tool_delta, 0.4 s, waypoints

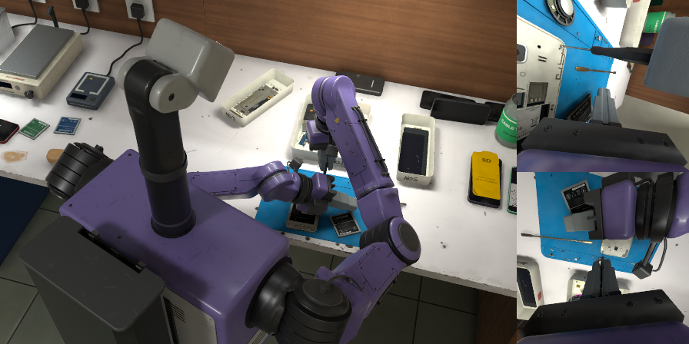R 155 1069 973, 0 100 0, -99 0 -15, 7. L 213 1132 902, 88 47 7, 47 -88 -5, 0. Base. Camera 1165, 0 75 66, 100 0 0

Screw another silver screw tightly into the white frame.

R500500500500500500493 L500500500 B500500500
